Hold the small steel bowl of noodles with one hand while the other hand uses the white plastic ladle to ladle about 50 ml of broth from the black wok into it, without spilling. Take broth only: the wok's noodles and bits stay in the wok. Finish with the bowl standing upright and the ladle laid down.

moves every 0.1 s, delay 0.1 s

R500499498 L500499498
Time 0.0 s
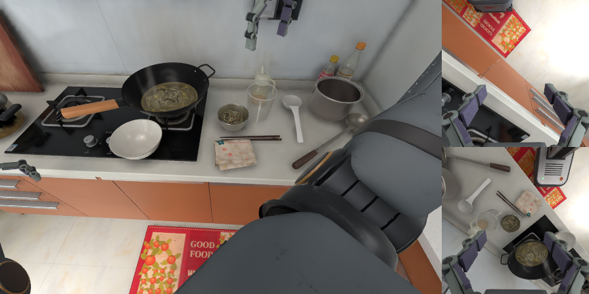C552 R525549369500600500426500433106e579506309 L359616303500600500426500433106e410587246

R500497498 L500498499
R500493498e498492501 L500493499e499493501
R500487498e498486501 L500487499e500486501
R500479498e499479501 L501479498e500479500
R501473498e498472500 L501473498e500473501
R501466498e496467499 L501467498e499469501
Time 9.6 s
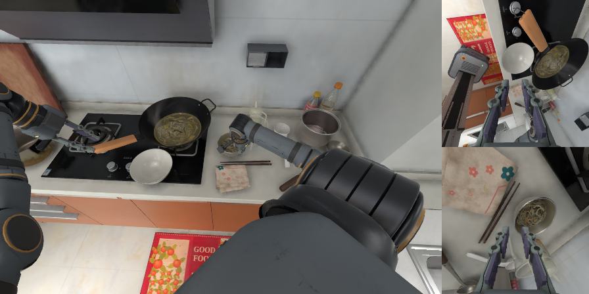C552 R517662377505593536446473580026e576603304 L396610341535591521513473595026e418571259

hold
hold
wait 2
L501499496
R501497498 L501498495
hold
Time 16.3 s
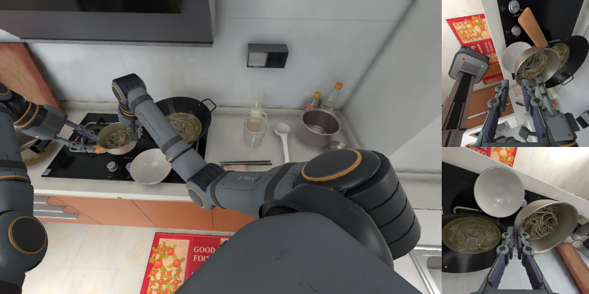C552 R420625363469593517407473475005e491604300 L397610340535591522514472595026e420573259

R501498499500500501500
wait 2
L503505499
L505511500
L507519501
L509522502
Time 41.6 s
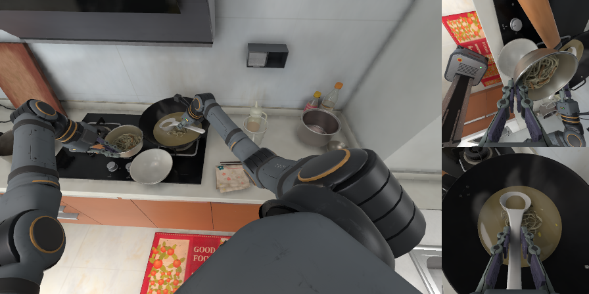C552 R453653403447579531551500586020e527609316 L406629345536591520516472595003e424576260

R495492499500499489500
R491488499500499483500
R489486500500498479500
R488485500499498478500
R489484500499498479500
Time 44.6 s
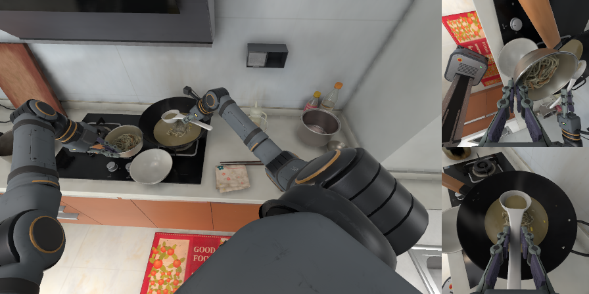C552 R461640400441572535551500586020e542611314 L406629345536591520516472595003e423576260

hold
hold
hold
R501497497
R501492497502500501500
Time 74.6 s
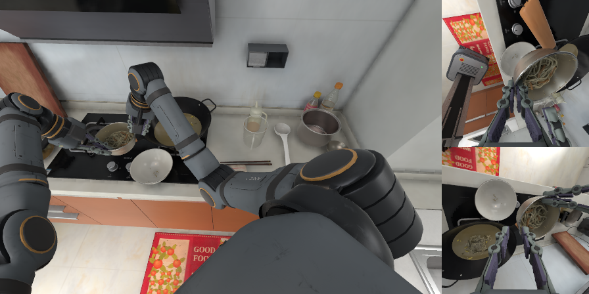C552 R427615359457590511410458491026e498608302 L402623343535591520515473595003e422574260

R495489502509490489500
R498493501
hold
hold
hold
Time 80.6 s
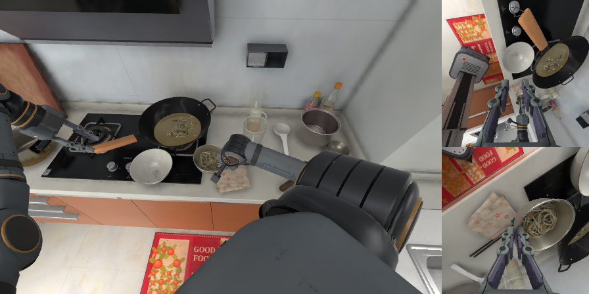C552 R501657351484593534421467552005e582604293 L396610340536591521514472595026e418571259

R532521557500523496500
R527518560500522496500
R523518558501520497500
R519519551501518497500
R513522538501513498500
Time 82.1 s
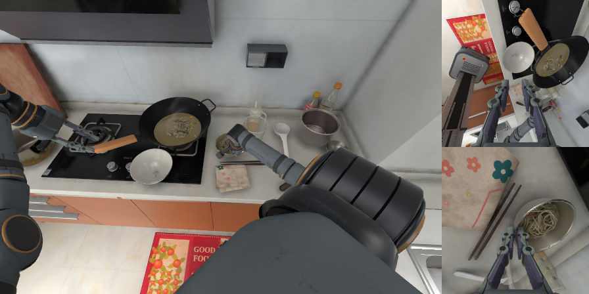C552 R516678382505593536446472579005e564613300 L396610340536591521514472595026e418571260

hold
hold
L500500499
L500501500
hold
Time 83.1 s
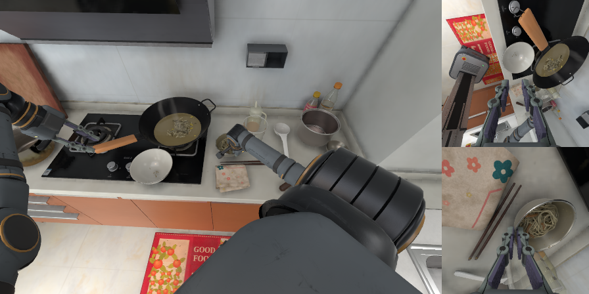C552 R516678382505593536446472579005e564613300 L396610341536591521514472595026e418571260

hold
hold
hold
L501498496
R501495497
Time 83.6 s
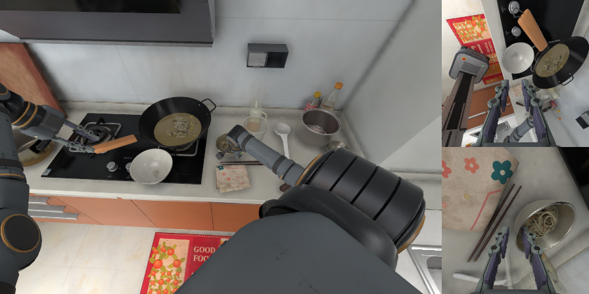C552 R516679382505593536446472579026e564614299 L396610340536591521514472595026e418571259

R500489495
R499477491500500500540
R498462485500500500540
R498449483500500500540
R498442482499500500540
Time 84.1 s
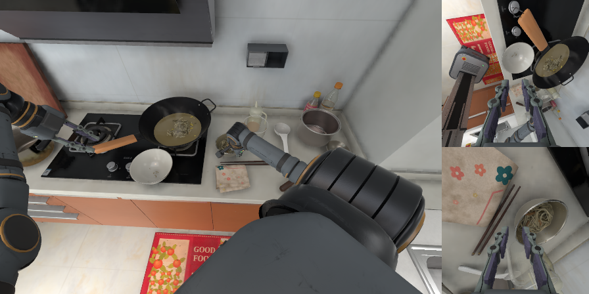C552 R515672379505593536446472579032e568611299 L396610340536591521514472595026e418571259

R498445484499500500533
R499456488
R499470492
R500483495
hold
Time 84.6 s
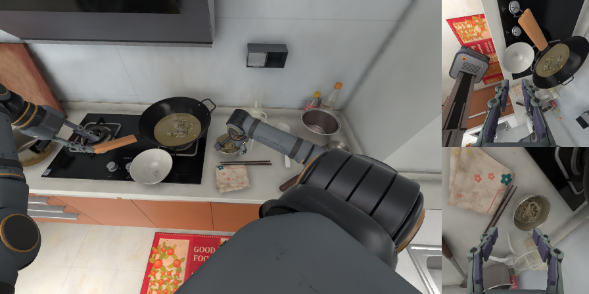C552 R515654375505593536446472579071e577601306 L396610340536591521514472595026e418571259

hold
hold
hold
hold
hold
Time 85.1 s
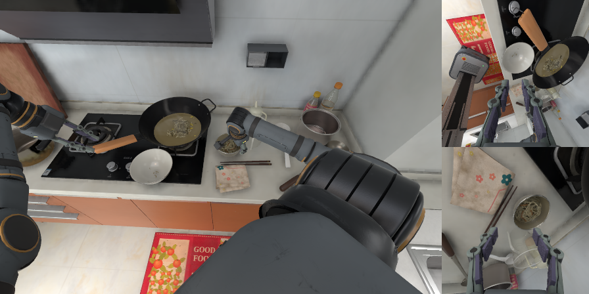C552 R515653374505593535446473580071e578599307 L396610340536591521514472595026e418571259

hold
hold
hold
hold
hold
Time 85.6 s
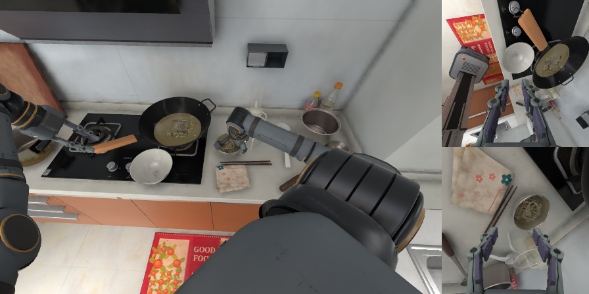C552 R515653374505593535446473580071e578599307 L396610340536591521514472595026e418571259

hold
hold
hold
hold
hold
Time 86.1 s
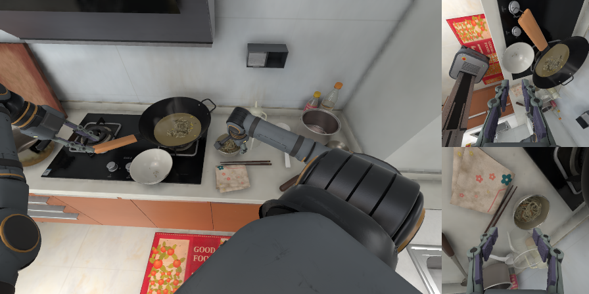C552 R515653374505593535446473580071e578599307 L396610340536591521514472595026e418571259

done
